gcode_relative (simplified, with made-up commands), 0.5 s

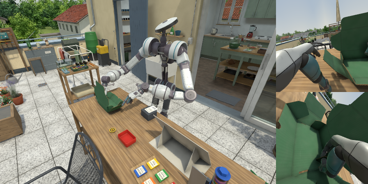R 694 -319 32, 22 -15 -96, 70 72 5, 0, tips 21 45 130, 29 63 134, 9 57 76. L 611 13 105, 39 -36 -85, -92 -19 -35, 85, tips 21 14 152, 22 -129 153, 8 -54 93. Base. Camera 1408 970 934, -62 -62 -49, -70 72 -2

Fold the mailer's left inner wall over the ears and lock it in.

T1 G91 G1 X5.5 Y-1.1 Z17.0
T2 G91 G1 X3.2 Y-48.9 Z-20.2 A-2.4 B-0.9 C-4.4 S85.1
